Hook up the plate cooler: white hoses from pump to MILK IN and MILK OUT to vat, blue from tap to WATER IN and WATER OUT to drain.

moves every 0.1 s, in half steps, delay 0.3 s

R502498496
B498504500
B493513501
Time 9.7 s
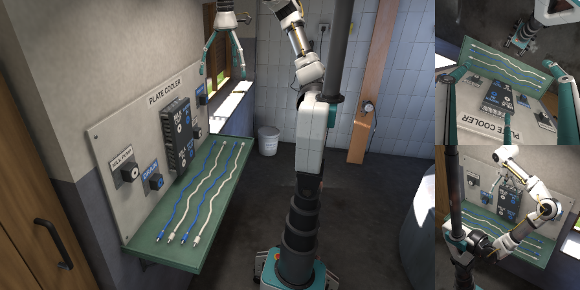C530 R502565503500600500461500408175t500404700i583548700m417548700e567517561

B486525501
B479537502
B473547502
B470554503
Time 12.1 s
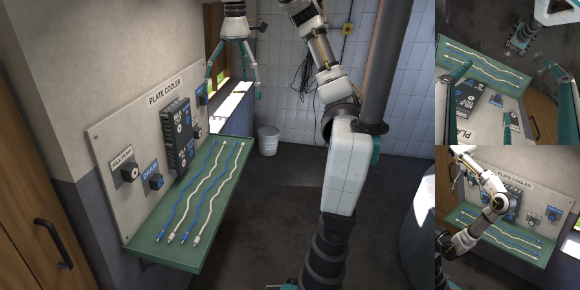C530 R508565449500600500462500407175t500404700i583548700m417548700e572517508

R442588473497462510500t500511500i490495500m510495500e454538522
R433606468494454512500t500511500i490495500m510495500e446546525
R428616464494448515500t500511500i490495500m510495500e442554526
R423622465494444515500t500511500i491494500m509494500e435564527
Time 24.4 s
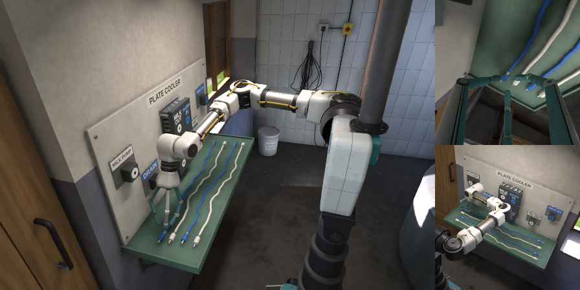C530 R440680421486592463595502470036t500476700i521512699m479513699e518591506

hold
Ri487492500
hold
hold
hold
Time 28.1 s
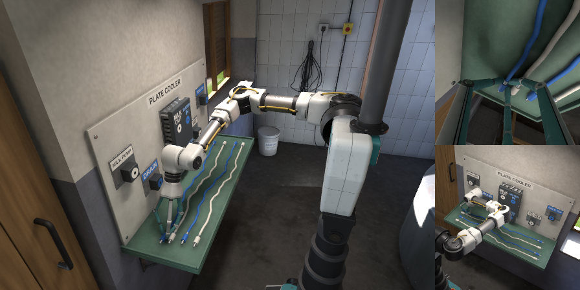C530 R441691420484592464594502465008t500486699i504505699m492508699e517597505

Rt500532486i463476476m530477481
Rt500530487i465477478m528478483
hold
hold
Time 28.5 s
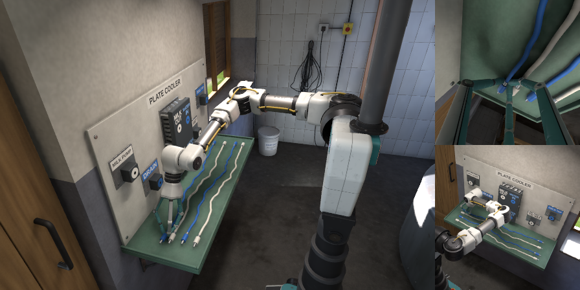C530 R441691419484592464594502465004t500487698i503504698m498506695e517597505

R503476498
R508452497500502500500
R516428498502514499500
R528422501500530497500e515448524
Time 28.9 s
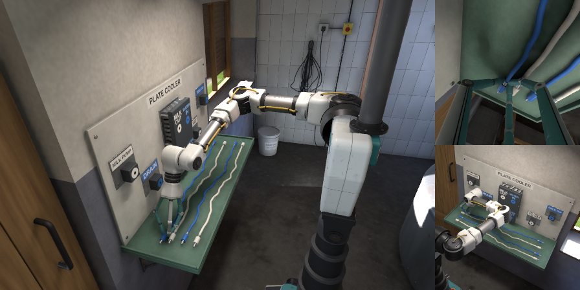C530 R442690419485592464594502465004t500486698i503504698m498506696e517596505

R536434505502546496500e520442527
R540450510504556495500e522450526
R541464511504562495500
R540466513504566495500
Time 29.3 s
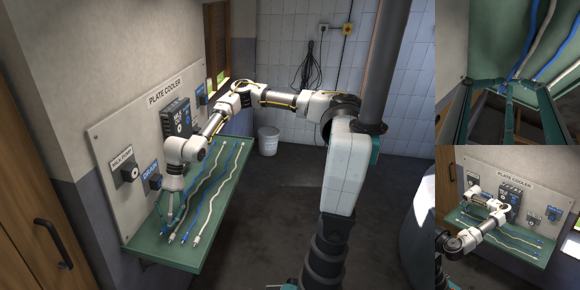C530 R446678421479592468586501449004t500486699i503504698m498507695e520588509

R539468515504566495500
R538466521502568493500
R537466529502566496500e514474515
R536464538502568496500e517472520
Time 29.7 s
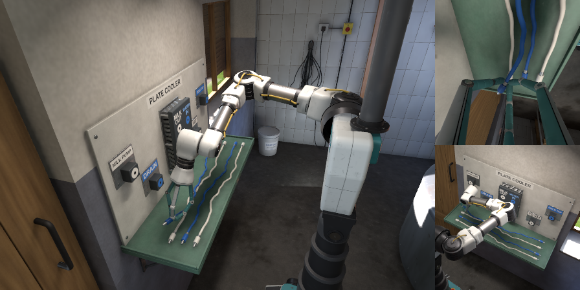C530 R451674424473593477565500424004t500486699i503504699m499506695e523583512

R535464549500568497500t500535484i460475473m532476480e522470519
R531460557500568497500t500539481i456472468m536473475e524474522
R524462565500566497500t500543478i452470463m540471471e526478525
R510464570502564499500e523480520
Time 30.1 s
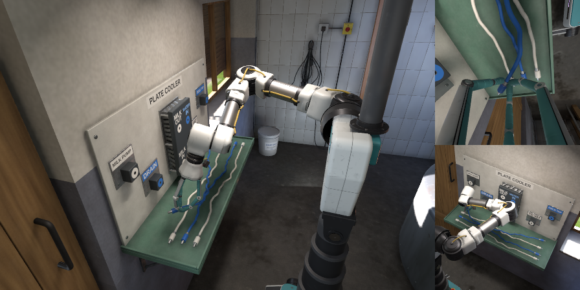C530 R457668431468594490530500405004t500487698i503504699m499506695e525578515

R488474567502556499500e515486514
R466480561502548499500e505490504
R454488545502532499500e496496495
R454494529502520499500
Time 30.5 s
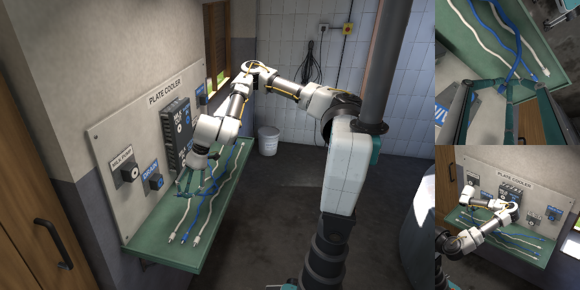C530 R459662443467594502493500400003t500487698i503504698m499506695e529574518

R471498514
R486498505501504502500
R497498500
hold
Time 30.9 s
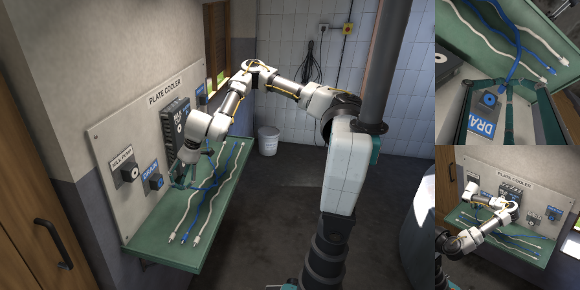C530 R452661450469595507478500402003t500487698i503504698m499506695e528574517

hold
R494498499499506498500
R488496501498510497500
R481494504498516494500
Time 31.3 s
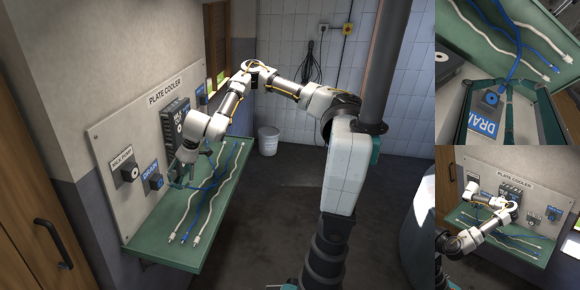C530 R451661451468594507478500403003t500487698i503504698m499506695e528574517

R479494506498518494500
R481494504498516494500t500539480i455472467m537473474
R487496502499512496500t500532485i462476475m529477482
R493496500500508497500t500537483i458474471m533475478
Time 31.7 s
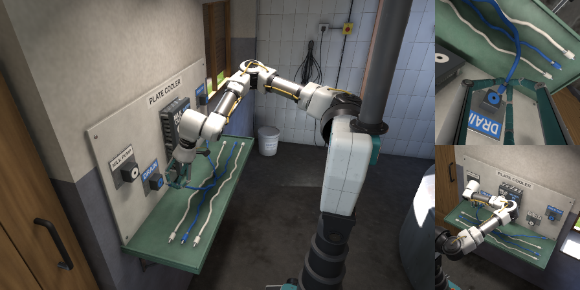C530 R448661452472595509469500405003t500487698i503504698m499506695e527574515

Rt500541480i453471466m538472474
Rt500542478i451470463m540471471
hold
hold
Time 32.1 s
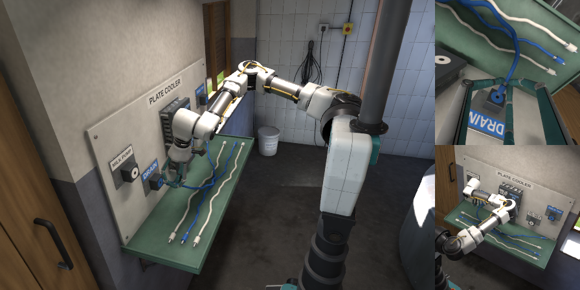C530 R447661453474596510465500406004t500487698i503504698m499506695e525574513

R492498499500502500500
R483498500501504502500
R476500501
R477498502
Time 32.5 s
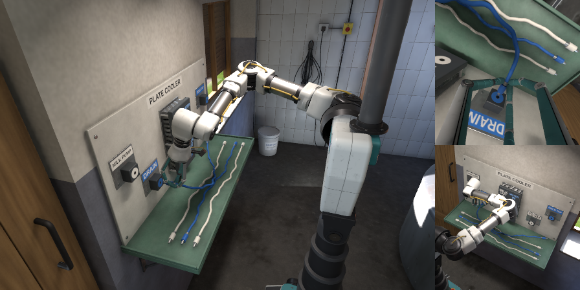C530 R446661453474596510465500406003t500487698i503504698m499506695e525574513

R484498502
hold
hold
hold
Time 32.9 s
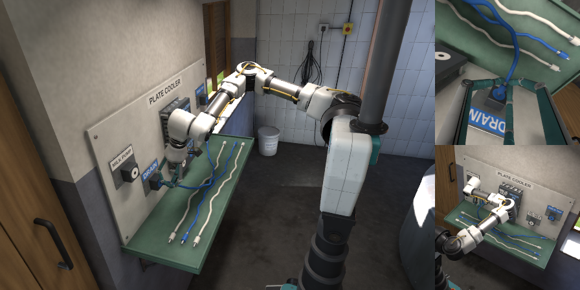C530 R443661453473596511463500407004t500487698i504504698m500507695e524575512

hold
R493498500
R487496502
R482496503
R478496504
R478498504
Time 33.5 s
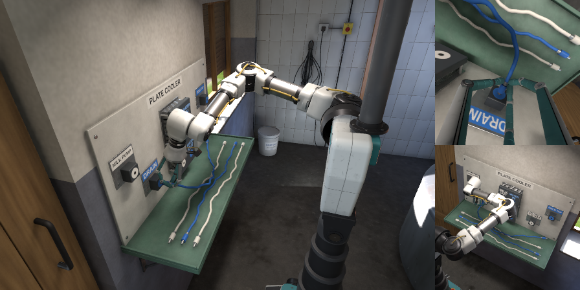C530 R442661453473596510464500407004t500487698i504504698m500507695e523575511

R475496506
R472496509e495500494
R469496509e495500494
R473496508e496500495
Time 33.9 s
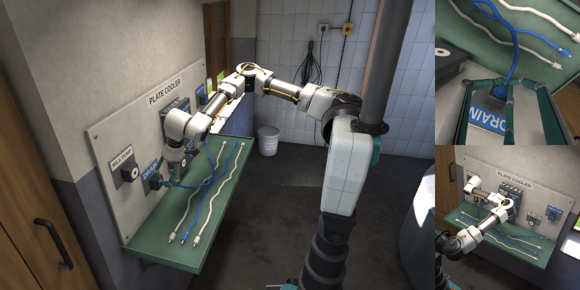C530 R440661454474596510463500407004t500486698i505503698m501506695e522576510

R476494508
hold
hold
R488494504
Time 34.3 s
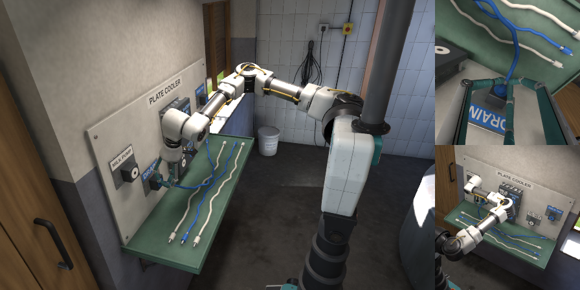C530 R439661454475596510463500407004t500486698i505503699m502506694e522576509

R498496501
R506496498
R512496496
R511496494
R511496494
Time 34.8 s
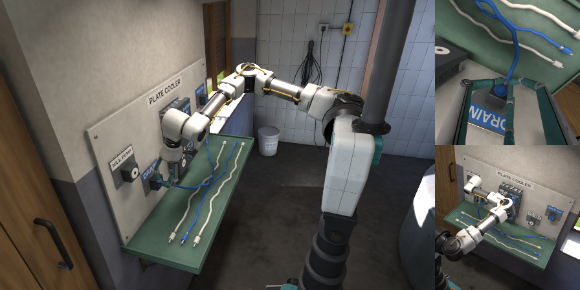C530 R439661454474596511463500407004t500486698i505503699m501506695e522575510

hold
hold
hold
R507498492t500542479i451471464m538472472
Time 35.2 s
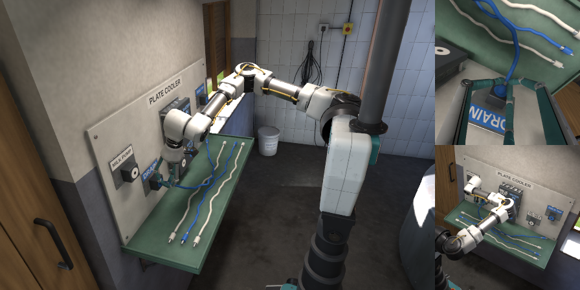C530 R440661454473596511463500407004t500487698i505503699m501506695e523575511

R507498490t500531486i464479476m526479483
R509498488t500508497i492495494m500494498
R511496484t500491501i514507500m481505504
R517490482t500489502i517509501m479506505
R520482483t500489502i519510502
R522466486t500494501i508505501m491504502e509480506
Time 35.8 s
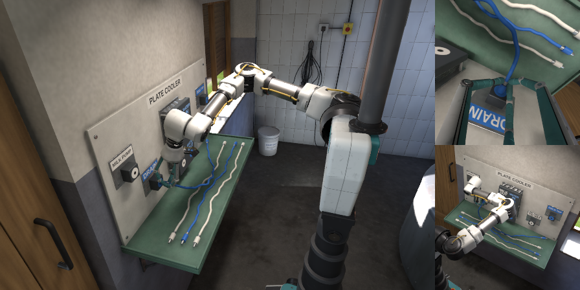C530 R440661454473596511463500407007t500484698i506504698m497506695e523575511

R527450490t500499500i501501500m498501500e514470509
R543428497500502500500t500502500i498499500e527456520
R561418511500506500500e543452533
R576436548501514502500e563464557
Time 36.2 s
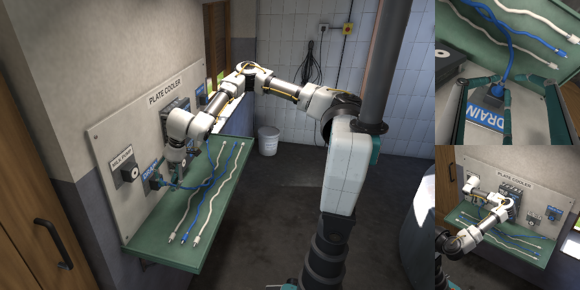C530 R443658451473596511463500407039t500474700i523513700m479512700e524572511

R587466582501522502500e582478576
R590492610501528502500e591498584
R589504621501530502500e600506585
R587508622501530502500e604516582
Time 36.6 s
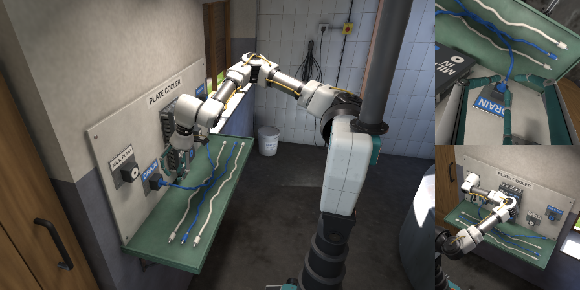C530 R455646458472595513457500410036t500476700i521512700m479512699e533565519

R587510622503530500500e609514575
R583512623504530502500
R577512625504528502500
R566514631504530502500
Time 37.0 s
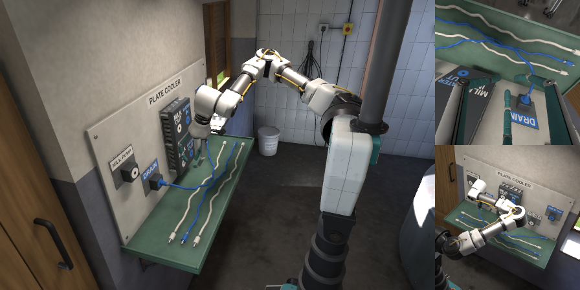C530 R468647477473595517444499417036t500476700i521512700m479512699e551567533

R555514636502530503500e609534545
R539516641502530503500e599530535
R524516645502530503500
R507518645504528502500
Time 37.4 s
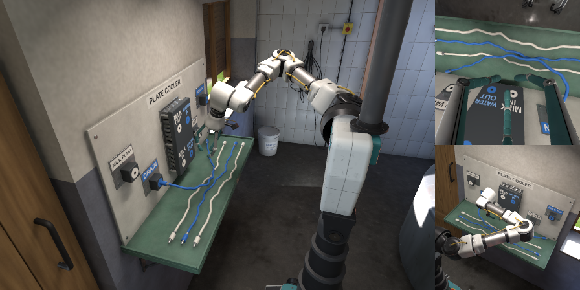C530 R481649499475594523431499428036t500476700i521512700m479512699e570572543

R494518645504528502500
R485520646504528502500
R481520647502528503500e519516506
R478518647502528503500
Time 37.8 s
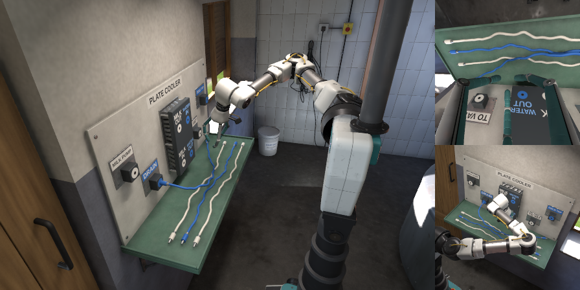C530 R485652525478594527419498441036t500476700i521512700m479512699e582577547

R478518647502526503500
R477522645505526504500
R476528641505526504500
R479546618505522504500e469516496
